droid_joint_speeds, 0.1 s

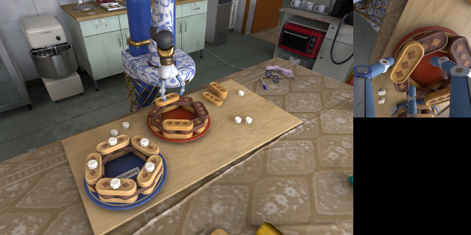R joints -2 12 -32 141 20 27 -46, 331 -131 122, 8 1 -100, 100 -2 8, 85, tips 0 -51 147, 44 25 147, -44 25 146. Torso joints 512. Base. Camera 1100 -638 706, -64 45 -62, 58 81 -1

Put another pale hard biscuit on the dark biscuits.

[-0.37, -0.14, 0.17, -0.05, -0.35, 0.13, 0.19, 0.40, 0.000, 0.000, 0.000, 0.000, 0.000, 0.000, 0.000, 0.000, 0.000, 0.000, 0.000, 0.000, 0.00]
